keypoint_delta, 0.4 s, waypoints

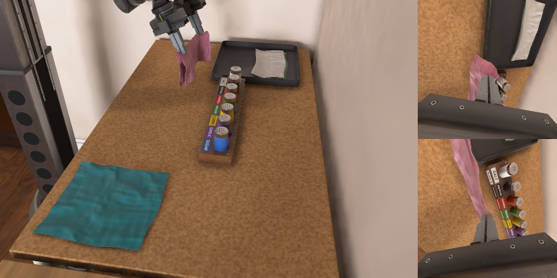R -86 501 1136, 39 91 -12, 87 -41 -27, 2. L -33 501 1308, 39 91 -11, 87 -41 -27, 2. Base. Camera 677, 0 61 80, 100 0 0

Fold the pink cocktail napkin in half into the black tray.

R499500499505498499497502501 L500500499503497500495501502 B500500603
